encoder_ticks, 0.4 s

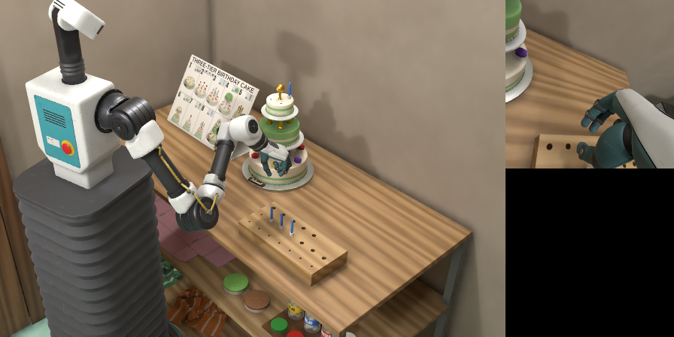R joints 1 32 121 5 -95 51, 411 -405 209, 1 0 -100, 74 -68 1, 21, tips 15 29 124, 24 65 125, 6 65 125, -10 40 66, -21 39 59. Torso joints 446. Base. Camera -1126 -1283 1443, 70 44 -57, 53 -85 0
2064,2412,3423,2101,968,2632,21,15,29,124,24,65,125,6,65,125,-10,40,66,-21,39,59,446,0,0,2048

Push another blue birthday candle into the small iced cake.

1930,2433,3414,2047,1016,2802,21,15,29,124,24,65,125,6,65,125,-10,40,66,-22,39,60,446,0,0,2048
